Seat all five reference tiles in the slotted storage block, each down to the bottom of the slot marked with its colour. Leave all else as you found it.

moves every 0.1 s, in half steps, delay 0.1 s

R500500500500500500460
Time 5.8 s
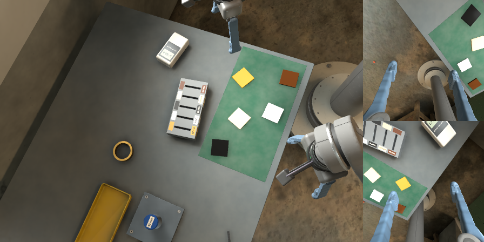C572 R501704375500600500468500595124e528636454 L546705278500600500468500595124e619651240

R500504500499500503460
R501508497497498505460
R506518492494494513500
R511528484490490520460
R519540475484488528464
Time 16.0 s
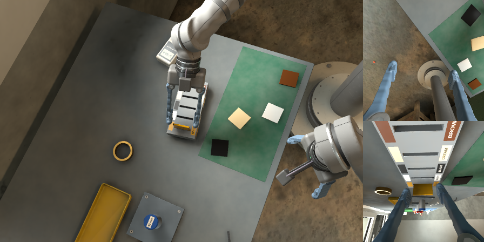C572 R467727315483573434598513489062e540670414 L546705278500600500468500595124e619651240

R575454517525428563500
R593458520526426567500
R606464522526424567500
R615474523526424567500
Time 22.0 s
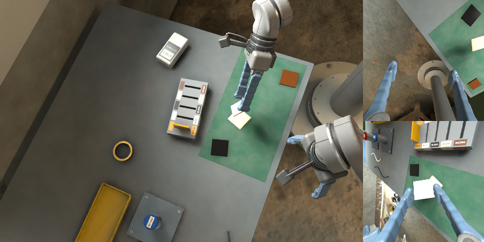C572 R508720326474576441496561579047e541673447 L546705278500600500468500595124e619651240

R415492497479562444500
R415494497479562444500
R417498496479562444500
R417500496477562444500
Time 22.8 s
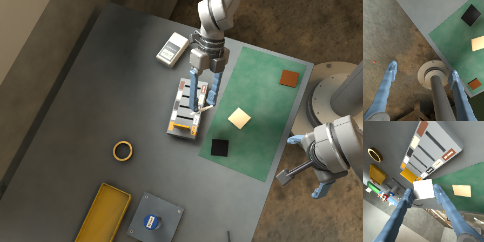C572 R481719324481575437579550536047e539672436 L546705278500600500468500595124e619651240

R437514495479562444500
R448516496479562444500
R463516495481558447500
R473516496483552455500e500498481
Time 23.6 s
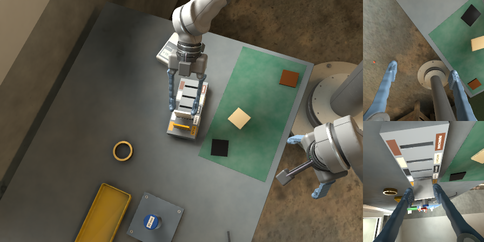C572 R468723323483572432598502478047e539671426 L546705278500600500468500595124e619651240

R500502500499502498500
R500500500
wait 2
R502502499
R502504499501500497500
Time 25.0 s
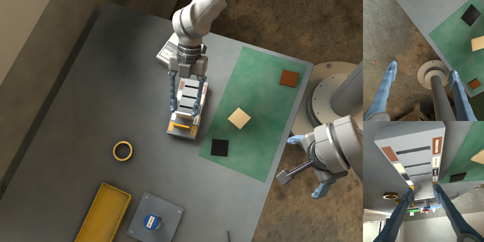C572 R469726323484572433597500476047e539671425 L546705278500600500468500595124e619651240

R500508500
R500510500
R500512500
R500514500
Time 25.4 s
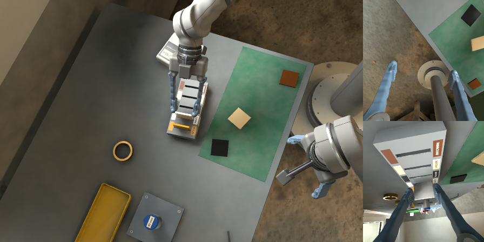C572 R469727323484572433597500476047e539672424 L546705278500600500468500595124e619651240

R500514500
R500516500
R500514500500500500514
hold
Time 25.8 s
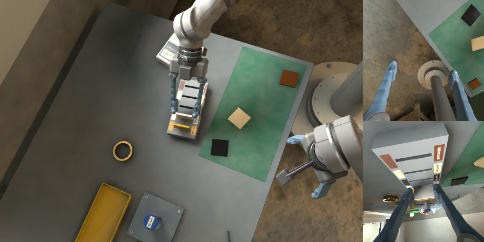C572 R469730323484572433597500476047e540672424 L546705278500600500468500595124e619651240

hold
R500500500
hold
hold
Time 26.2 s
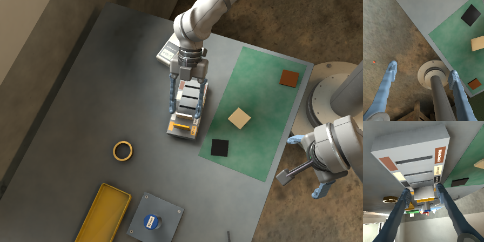C572 R469730323484572433597500476062e540673423 L546705278500600500468500595124e619651240

hold
hold
hold
R500496500502494506500
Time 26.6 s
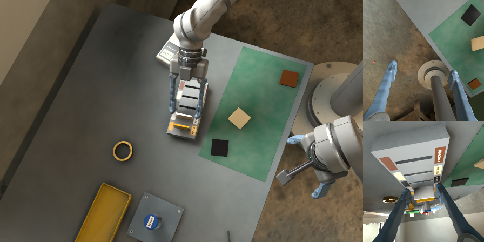C572 R469730323484572433597500476062e540673423 L546705278500600500468500595124e619651240

R498490501502488514500
R499480498505472528500
R501472497507458540500
R504464492509444554500
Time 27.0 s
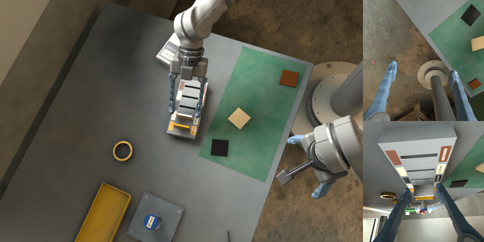C572 R469728323483572433598509485062e540672424 L546705278500600500468500595124e619651240

R509458489512436561500
R516456480512430568500
R525456475512428570500
R530460471513426572500
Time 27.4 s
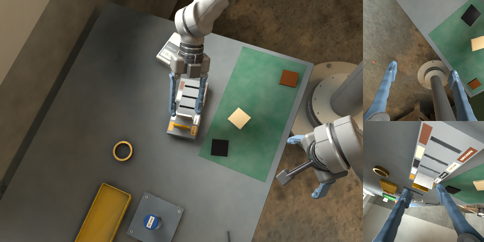C572 R470722321483571431588542521062e539671426 L546705278500600500468500595124e619651240

R532466468513426572500
R534476468513426572500
R535486465512426570500
R537496465512426570500
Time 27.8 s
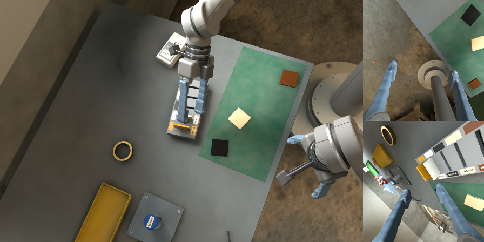C572 R475716316484569430549568555062e539671426 L546705278500600500468500595124e619651240

R539506464512426570500
R541516465513426572500
R541524465513426572500
R541532465513426572500
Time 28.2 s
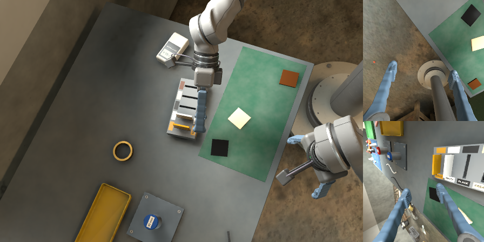C572 R482717310486568428493572570062e539672425 L546705278500600500468500595124e619651240

R541538465513426572500
R542542467513426572500e508508480
R541546470513426572500
R532546477513426572500
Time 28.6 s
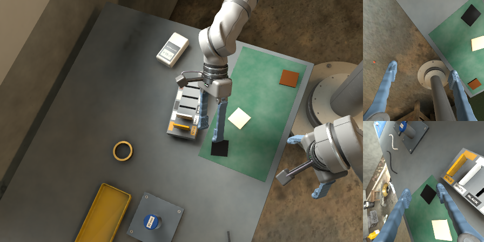C572 R489724304489569428439552560062e541674421 L546705278500600500468500595124e619651240

R528546482512426570500
R521540487513432565500
R515536493511440559500
R508528497509454546500
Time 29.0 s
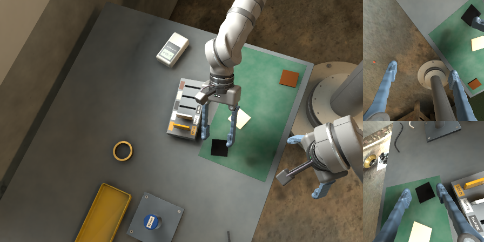C572 R493731301491570429407519531062e543675418 L546705278500600500468500595124e619651240

R504520499506468532500
R502512499504482518500
hold
hold
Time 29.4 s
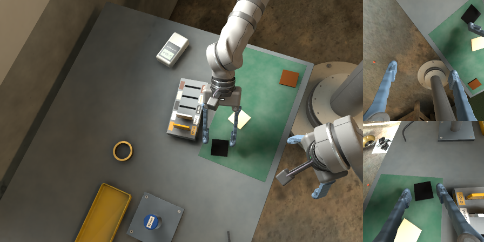C572 R494734301491571430401501514062e543676417 L546705278500600500468500595124e619651240

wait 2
R502508499
R504516501
R504522501500498500500
R503522501
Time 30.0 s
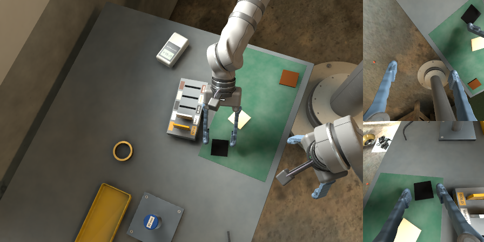C572 R494735301491571430401500513062e544676416 L546705278500600500468500595124e619651240

R500518500
R500512500500500500481
R500508500
R500510500
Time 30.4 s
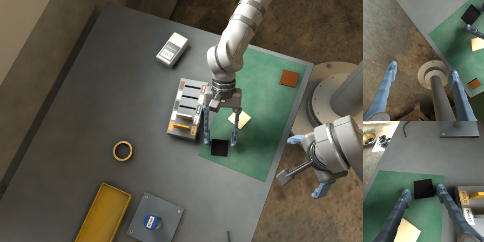C572 R494738301492571430401500512062e545677416 L546705278500600500468500595124e619651240

hold
hold
hold
hold
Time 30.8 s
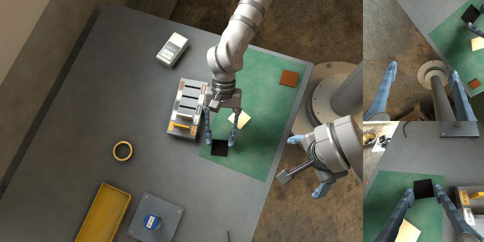C572 R494738301492571430401500512048e545677415 L546705278500600500468500595124e619651240

R500510500500500500493
hold
R500510500500500500504
hold
hold
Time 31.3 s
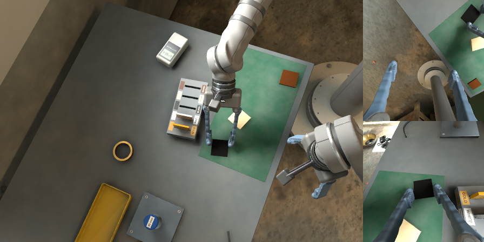C572 R494738301492570429401500512048e545677416 L546704278500600500468500595124e619651240

R500502500
R500492500
R500470500501506496500
R498446501499512490500
R495432504497524478500
R492430507493534466500
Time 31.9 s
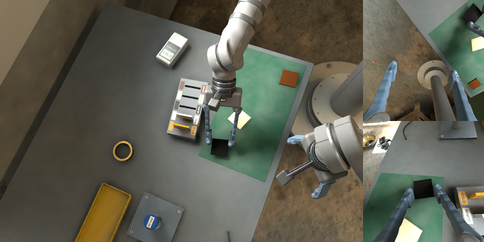C572 R494734301491571430401502515048e544676417 L546705278500600500468500595124e619651240

R487434511491546454500
R482440516491554446500
R478446522489558441500
R473454528488560439500e485484530
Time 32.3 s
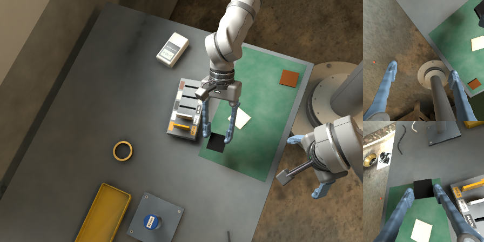C572 R492723302490570429410525536048e541673421 L546705278500600500468500595124e619651240

R470460535488562439500
R466464538488562439500
R465470541488562439500
R465476541488562439500
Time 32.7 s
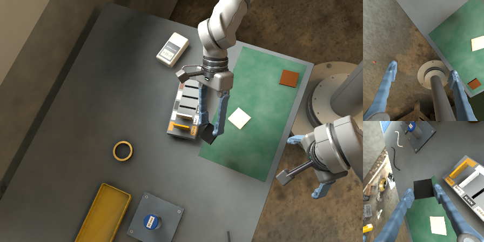C572 R488716308489569428441554560048e539671426 L546705278500600500468500595124e619651240

R466482543489562441500
R468486542489562441500
R468490542489562441500
R470494542488560439500
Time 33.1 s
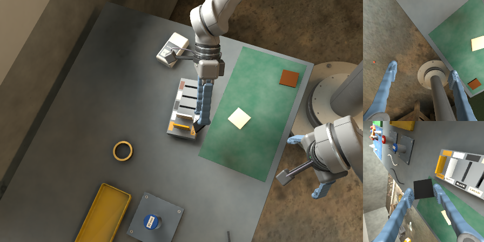C572 R482713315487568428486571569048e538670430 L546705278500600500468500595124e619651240

R470498542488560439500
R470502542488562439500
R471506541488562439500
R471508541489562441500
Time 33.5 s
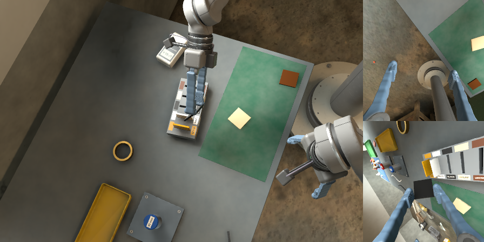C572 R477712321485568428534572561048e538670434 L546705278500600500468500595124e619651240

R471512541489562441500
R475518538491562440500
R480524534490562438500
R482528529490562438500
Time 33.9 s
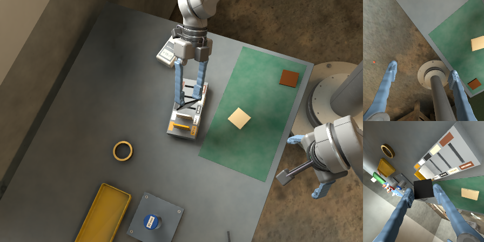C572 R473714328484568429574556537048e538670437 L546705278500600500468500595124e619651240

R489530523489562441500
R493532517489562441500
R497530511490558444500
R500528506490552451500
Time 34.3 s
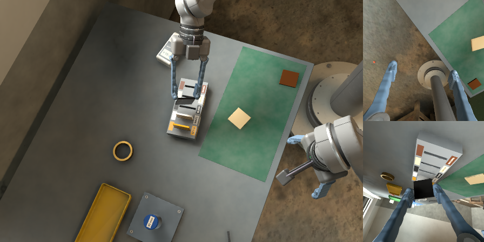C572 R470719332483570431596527504048e538671438 L546705278500600500468500595124e619651240

R503520501494538462500
R503516501496526474500
R502508499498514486500
hold
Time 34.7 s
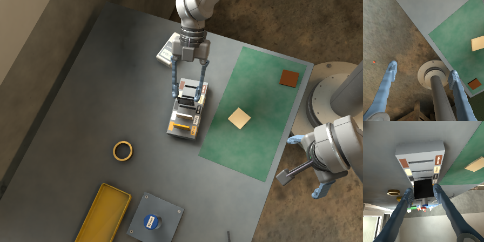C572 R471722333483571432598503479048e539672438 L546705278500600500468500595124e619651240

hold
R500500500
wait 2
R499500498
R500502494
R501506491
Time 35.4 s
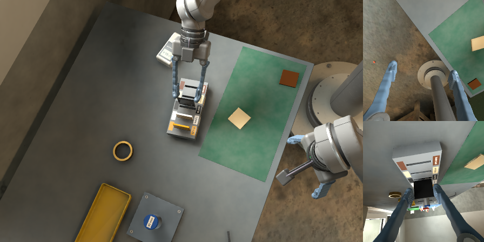C572 R471723333483571432597501477048e539672438 L546705278500600500468500595124e619651240

R501506491502502499500
R500508494
R499506496
R499506498500500500500
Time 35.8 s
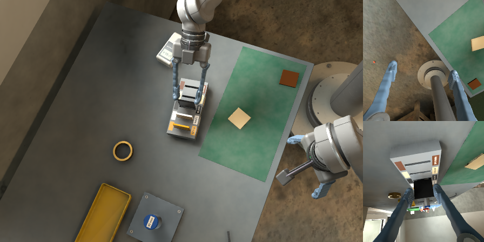C572 R471724332483572432597501476048e539672436 L546705278500600500468500595124e619651240

R500506500
R500506500
R500506500
R500506500
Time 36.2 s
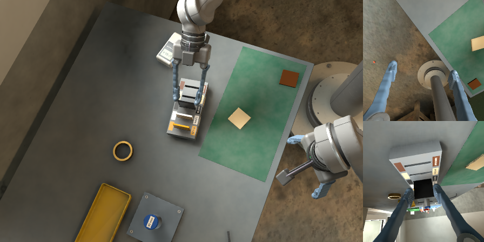C572 R471725331483572432597501476048e539673436 L546705278500600500468500595124e619651240

R500506500
R500508500
R500510500
R500514500
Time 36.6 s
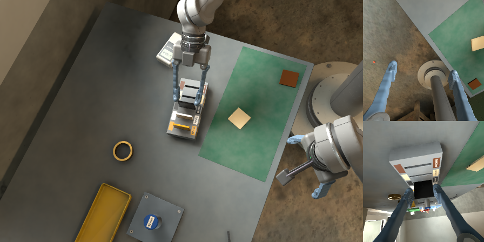C572 R471726331483572432597501476048e540673435 L546705278500600500468500595124e619651240

R500514500
R500516500
R500516500
R500514500500500500514
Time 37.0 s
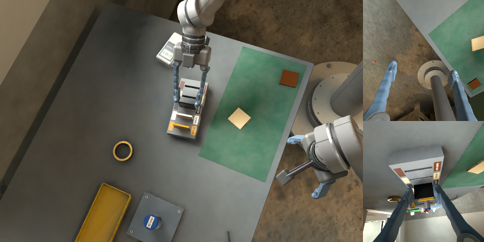C572 R471728331483572432597501476048e540674435 L546705278500600500468500595124e619651240

hold
hold
hold
hold
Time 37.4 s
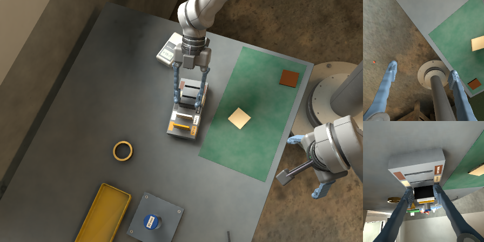C572 R471730331483571432597501476051e541674434 L546705278500600500468500595124e619651240

hold
hold
hold
hold
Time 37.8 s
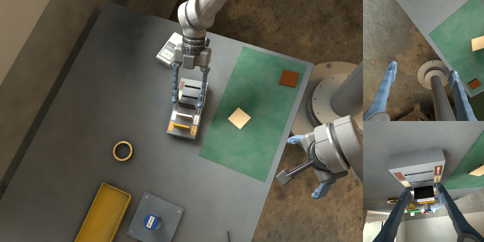C572 R471730331483572432597501476062e541674434 L546705278500600500468500595124e619651240

hold
hold
hold
R500494500502494506500
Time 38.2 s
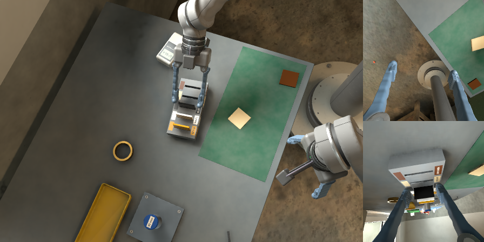C572 R471730331483572432597501476062e541674434 L546705278500600500468500595124e619651240

R500486500506486513500
R503472501514472525500
R508462499521458537500
R520452498530444551500e479466513
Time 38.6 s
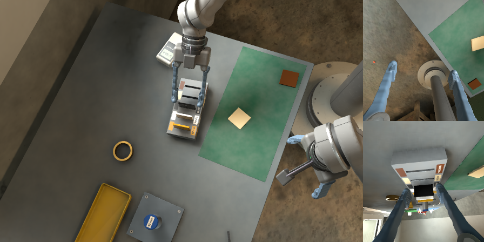C572 R471728331483573433598507483062e540673434 L546705278500600500468500595124e619651240

R532448496535434560500e478464518
R548450493537428566500e481466519
R562456490538424565500
R572468487538424565500
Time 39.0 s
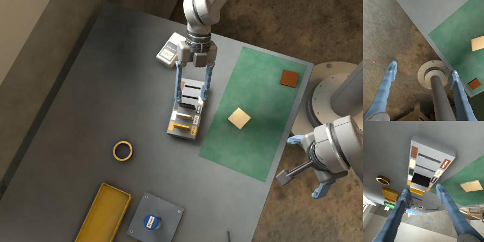C572 R475720331481578441591537519062e537668437 L546705278500600500468500595124e619651240

R575480486538424565500
R577494483537424568500
R577506483537424568500
R580520482537424568500
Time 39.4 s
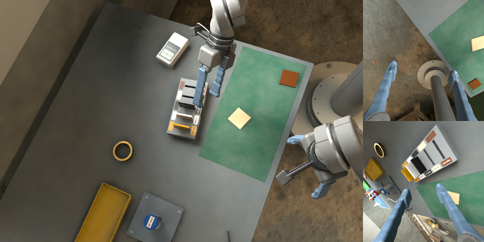C572 R487716328474582448554557562062e535666439 L546705278500600500468500595124e619651240

R580532482539426567500
R580542482538426565500
R575548484538426565500e505510490
R565552485537424566500e503508491
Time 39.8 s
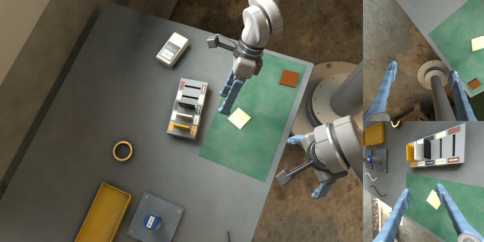C572 R500720325463580453500551586062e536667439 L546705278500600500468500595124e619651240

R552552485537426566500e503504489
R536550488535430562500e501502491
R524546490531438555500e499498492
R511536496525452542500
